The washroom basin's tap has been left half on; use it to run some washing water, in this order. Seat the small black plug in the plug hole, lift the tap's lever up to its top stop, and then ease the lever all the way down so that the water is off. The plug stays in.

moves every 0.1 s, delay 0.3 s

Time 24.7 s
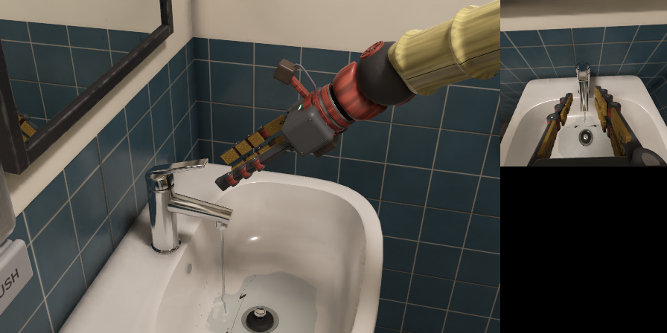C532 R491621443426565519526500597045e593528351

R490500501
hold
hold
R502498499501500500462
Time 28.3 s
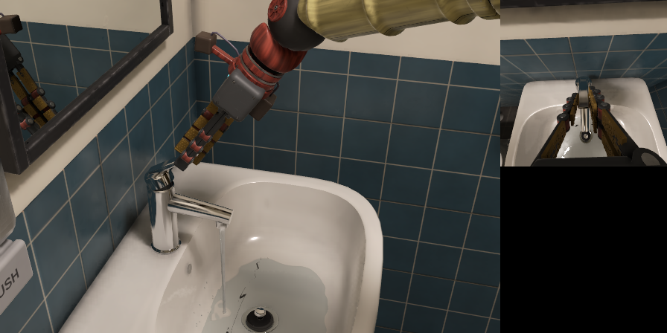C532 R476617447441579515525501597022e580530359

R507510496503499512500
R506509496503499511500
R505509496502499510500
R504508497502499509500
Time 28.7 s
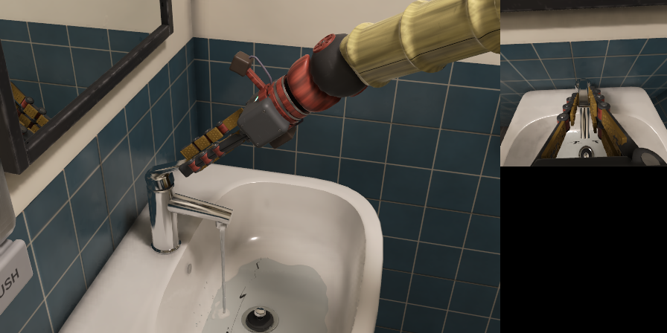C532 R479621446425563520526500597021e586530356

R504507497502500507500
R503506497502500506500
R503506497501500504500
R503506497
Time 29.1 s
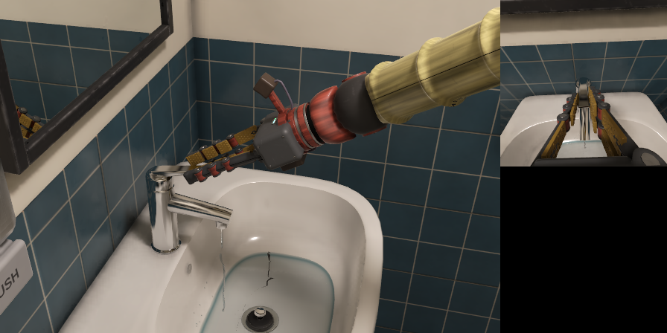C532 R480624446416549522526500597021e588535356

hold
hold
R501498499500500500500
hold
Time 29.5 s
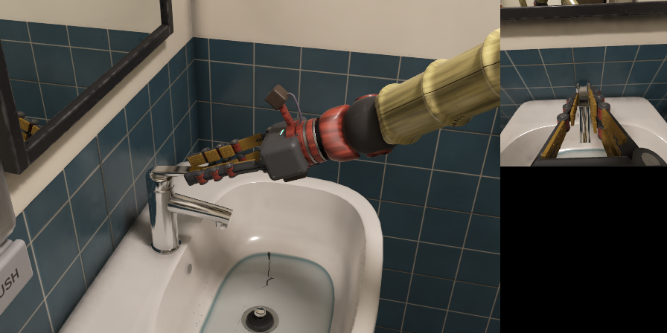C532 R480624446412541524526500597021e589537357

hold
hold
R501498499500500500520
hold
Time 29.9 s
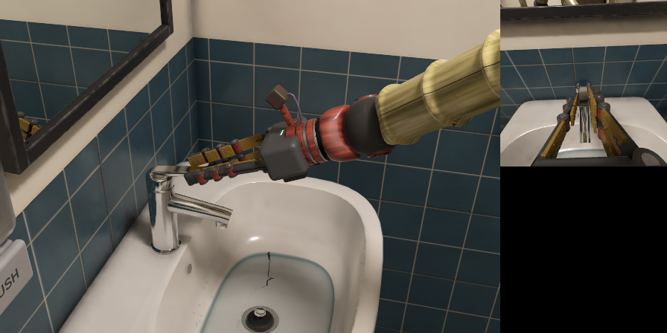C532 R480624446412541524526500597021e589537357

hold
hold
hold
hold
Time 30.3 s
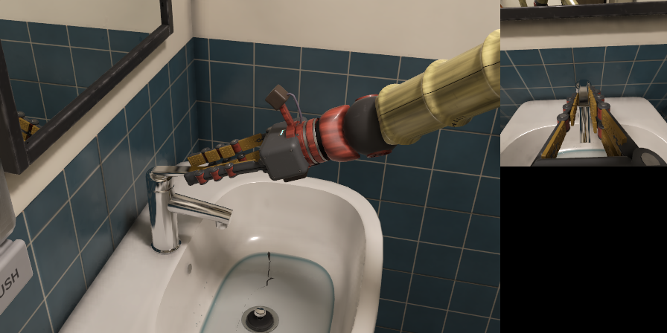C532 R481624446412541524526500597022e589537357

hold
hold
R505497497500500498509
R516496494499500495500
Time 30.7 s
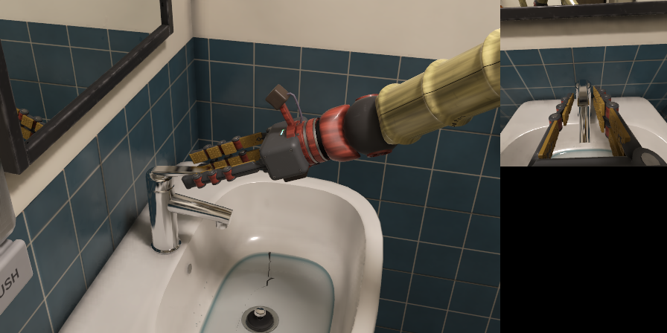C532 R481624446412541524526500597041e589537357

R528490491498501493523
R539483489497501492500
R545476488497501491532
R547474488497501490500
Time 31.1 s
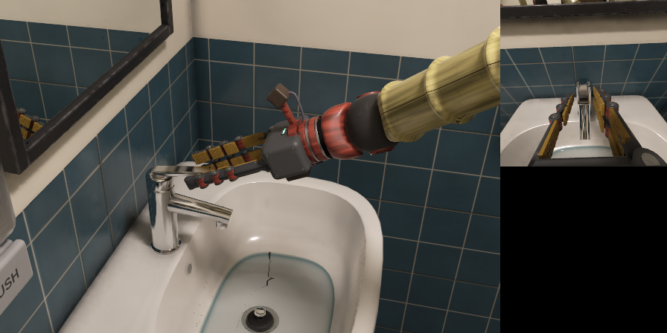C532 R483624445413544524526499597042e590536355

R542477489498502490522
R533482492498501492500
R521488494498500494500
R510494498
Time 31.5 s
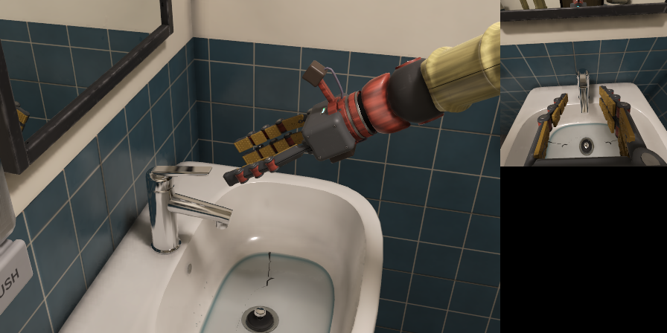C532 R500616441419554523528500596071e599527345

hold
R501499499
hold
hold
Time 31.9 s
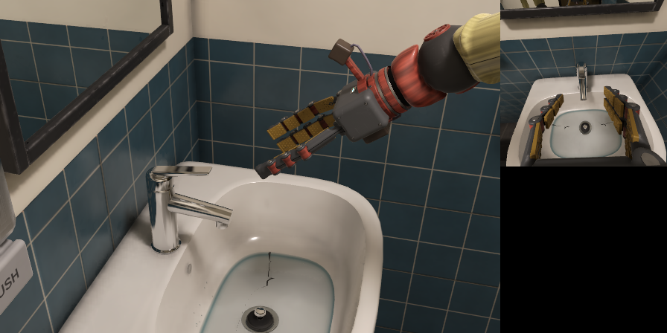C532 R509611438424561523529500596084e604523339

hold
hold
hold
hold
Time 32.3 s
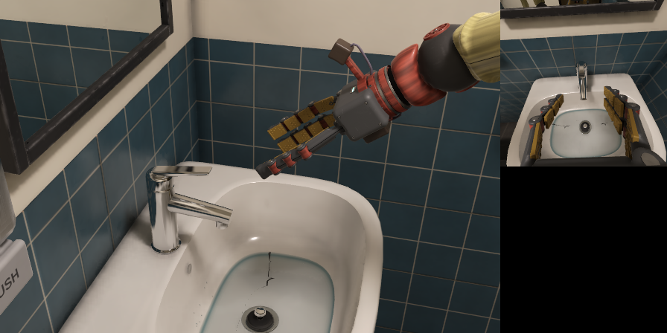C532 R509612438424561522529500596084e604523339

hold
hold
hold
hold
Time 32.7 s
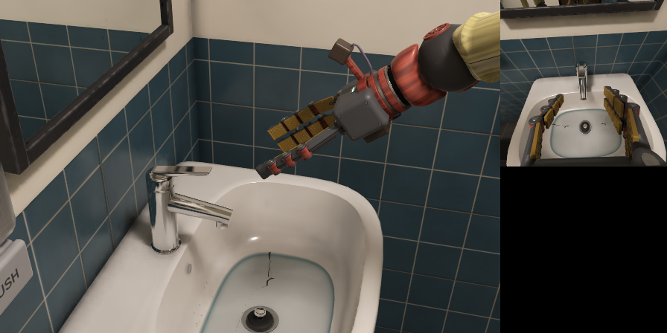C532 R509612438424562522529500596084e604523339

hold
hold
hold
hold
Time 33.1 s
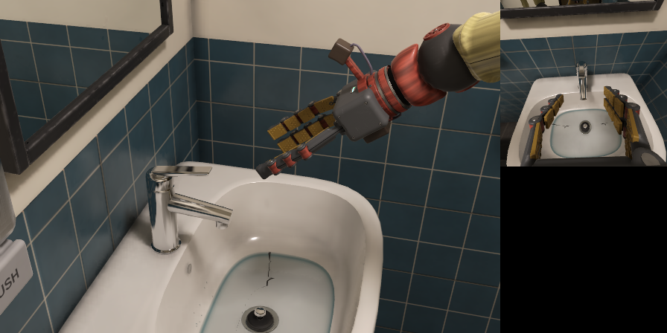C532 R509612438424562522529500596084e604523339

hold
hold
hold
hold
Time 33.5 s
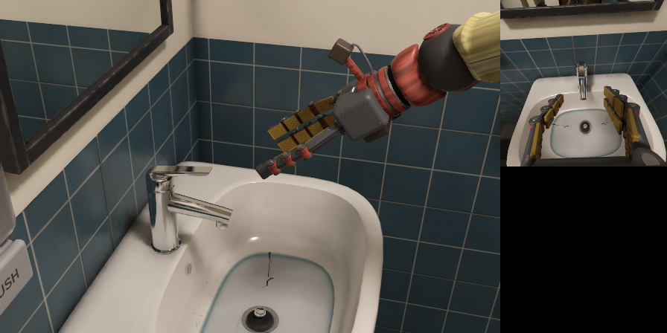C532 R509612438424562522529500596084e604523339

done
